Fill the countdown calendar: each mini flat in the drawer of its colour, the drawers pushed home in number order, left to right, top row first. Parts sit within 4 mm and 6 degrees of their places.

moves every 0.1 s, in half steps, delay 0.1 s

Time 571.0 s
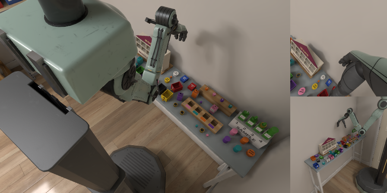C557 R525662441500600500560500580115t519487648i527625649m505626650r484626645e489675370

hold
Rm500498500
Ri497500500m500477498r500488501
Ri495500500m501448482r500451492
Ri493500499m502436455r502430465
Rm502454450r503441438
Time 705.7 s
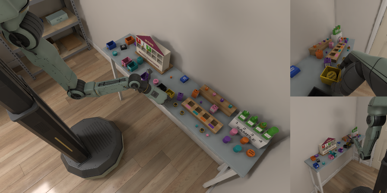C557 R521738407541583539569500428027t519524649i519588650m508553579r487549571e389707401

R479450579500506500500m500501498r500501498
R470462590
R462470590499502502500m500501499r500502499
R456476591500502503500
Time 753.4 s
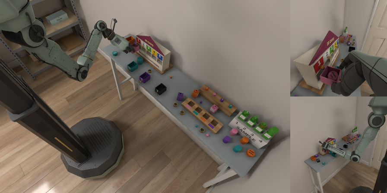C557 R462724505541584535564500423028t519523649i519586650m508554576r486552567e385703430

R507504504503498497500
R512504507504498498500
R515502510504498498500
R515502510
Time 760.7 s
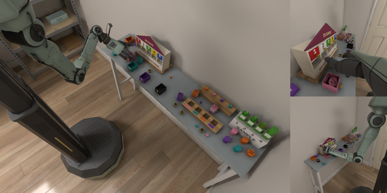C557 R453731504541585535565500424043t589601604i532665622m505660641r480629644e380705425

Rt487520485i503506494m501515489r499532484
Rt495501501i502499501m500490509r500503497
Rt496490513i503488512m500440527r502466519
Rt487482520i502471523m501387499r505408509
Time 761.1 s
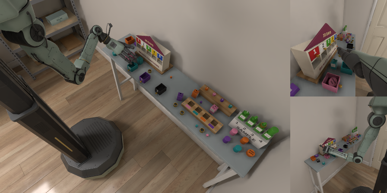C557 R453731504541585535565500424029t572621591i535668620m506671634r478663627e380705425

Rt476476519i502468522m501388448r508385461
Rt476482511m501433430r507419432
Rt482489504i500488506m500483454r503474440
Rt493496500
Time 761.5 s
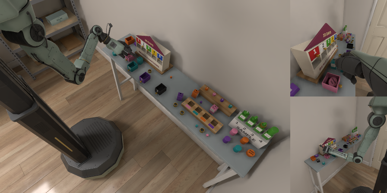C557 R453731504541585535565500424000t544596613i537634644m507547585r487544580e380705425

Rt499497502m500500493r500501492
Rt500498502m500501494r500500497
R496504507497500500500t500498501
R490512515494500498500
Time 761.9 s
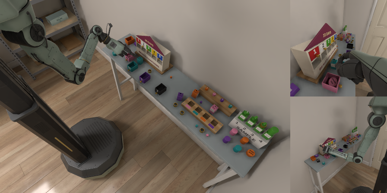C557 R453731504541585534565500424000t542594614i537632646m507548578r487545572e380705425

R481522529489502494500
R471534541486502491500
R465538549484500492500
R464540550484500492500
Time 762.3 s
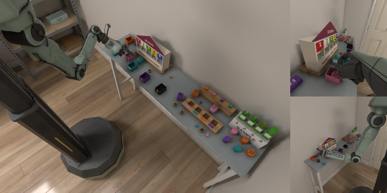C557 R449737510545585527564490424000t542593613i537632646m507548577r487545571e380703432

R471540541486500491500
R480538530491498495500
R490534515496498499500
R496530505
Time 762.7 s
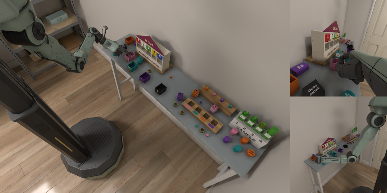C557 R443746518550585519563479425000t542593613i537632646m507548577r487545571e379699443

R498524499
R500514500
Ri500501499
hold
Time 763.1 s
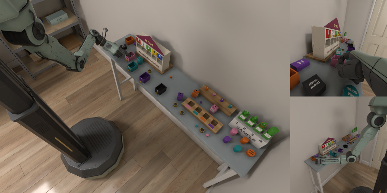C557 R443750519550585519563479426000t542593613i538633645m507548577r487545571e379698444

Ri499499500
R501502498i499498501
R501502498i499497501
hold
R501504498i499497501
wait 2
R503504503i498497502
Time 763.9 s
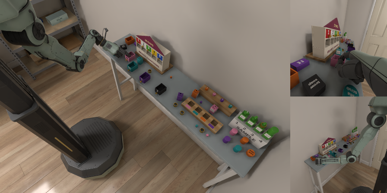C557 R443750518550585519563479426000t542593613i538633644m507548577r487545571e379698444

R505504507
R506504508i498496502
R506502505
R503492503
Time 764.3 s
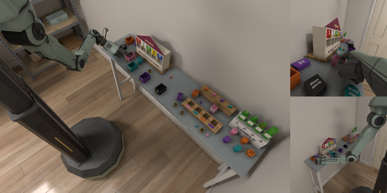C557 R444750519550584518563479426000t542593613i538634645m507548577r487545571e379697445

R503480500
R509460489505500504500i499497501
R513446477507500504500i500501499
R523448459512500507500i501502499
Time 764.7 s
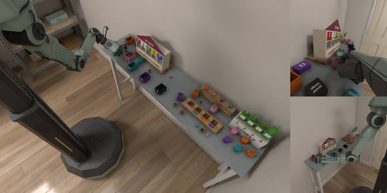C557 R445745519549585520564480425000t542593613i536629646m507548577r487545571e379698443

R529456446515500510500
R531462443516500508500
R527468452515500507500i500501500
R521476465512500505500
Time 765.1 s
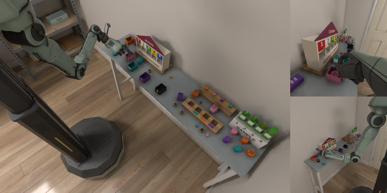C557 R451734508543585530565495424000t542593613i537631645m507548577r487545571e380704429

R513484477507500504500
R507492488503502503500
R504498495
hold
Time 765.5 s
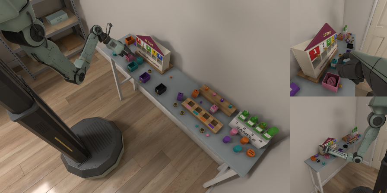C557 R453731504540585534565500424000t542593613i537632645m507548577r487545571e381704426

hold
hold
Rt499497503i499499500
Rt497480520i494498501m501501502r500501500
Rt491448535i489496502m501501506r500501503
